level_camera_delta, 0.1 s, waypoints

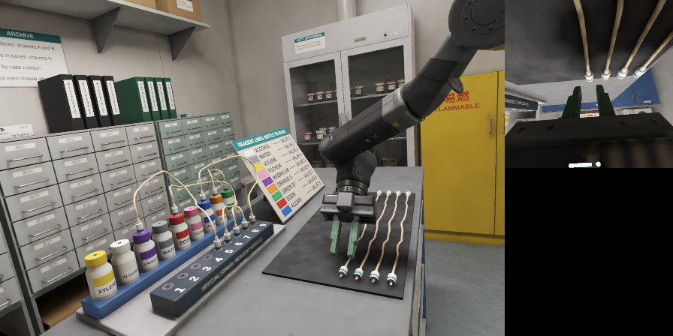R 147 304 572, -38 67 -64, 86 0 -51, 24. Base. Camera 356, -2 19 98, 99 13 0

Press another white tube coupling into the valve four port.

R496510494500502500500 B500500500
